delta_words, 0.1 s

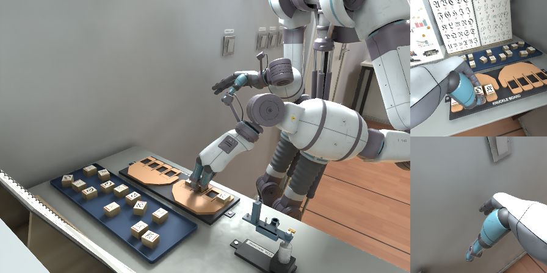R 78 329 1165, -80 58 -16, -20 0 98, 119, tips 21 -14 152, 30 130 154, 6 130 155. L 10 435 671, -29 92 25, 59 -4 81, 13, tips 21 -35 153, 23 -81 154, 9 -56 78. Base. Camera 474, 2 41 91, 100 -4 0

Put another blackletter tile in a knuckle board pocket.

R right 0t500500500i500500500 L right 1 down 3 tipaway 1 tipleft 4 close 13t501491498i501508498m500500500 B500500500
